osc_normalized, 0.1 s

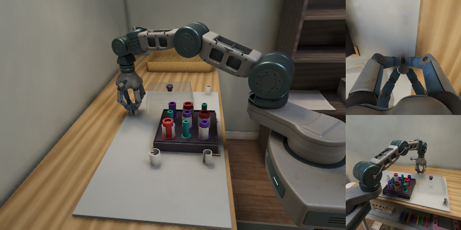R 674 -323 63, 1 0 -100, 72 -69 1, 24, tips 0 -21 158, 20 0 158, 0 22 158, -23 0 158. Base. Camera 370 536 552, 12 -84 -52, -99 -12 -4

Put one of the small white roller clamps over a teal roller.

[-0.056, 0.050, 0.106, 0.019, -0.032, -0.001, 0.90, 0.000, -0.009, 0.004, 0.015, 0.000, 0.011, 0.000, 0.010, 0.005, -0.012, 0.000, 0.010, 0.000, 0.000, 0.000]
